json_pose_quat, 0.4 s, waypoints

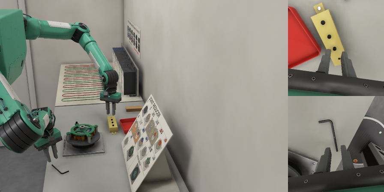R 292 -158 62, 10 9 -99, -78 -61 -13, 22. L 536 271 79, -1 0 -100, -91 41 1, 23. Base. Camera 609 -1414 843, 6 93 -37, 100 -6 1
{"right": {"position": [0.292, -0.158, 0.062], "rotation": [0.062, -0.898, 0.435, -0.025], "gripper": 0.022}, "left": {"position": [0.536, 0.271, 0.079], "rotation": [0.003, 0.544, -0.839, -0.003], "gripper": 0.023}, "base": [0.000, 0.000, 0.000]}

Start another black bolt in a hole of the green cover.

{"left": {"position": [0.539, 0.273, 0.041], "rotation": [0.002, 0.555, -0.832, -0.002]}}
